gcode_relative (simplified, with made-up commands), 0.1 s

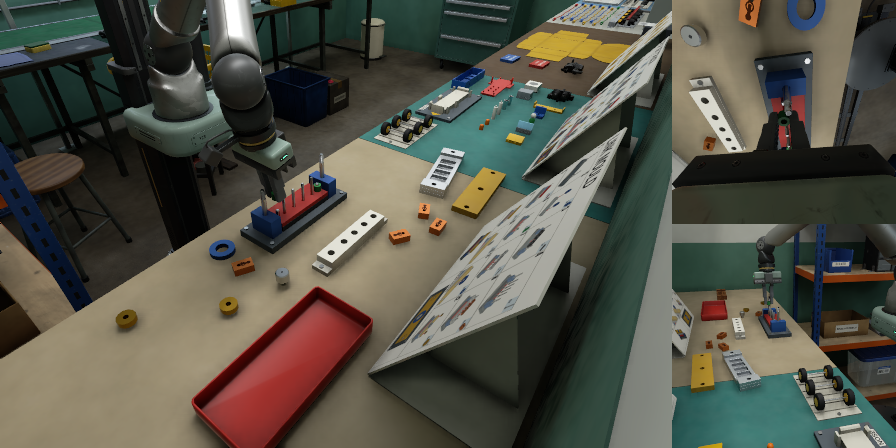R 573 -168 96, 0 21 -98, -100 4 1, 14. Camera 1042 -588 516, -48 62 -63, 79 61 0

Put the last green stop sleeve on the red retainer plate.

G91 G1 X0.1 Y-0.3 Z-3.2 A0.0 B0.1 C0.4 S0.0
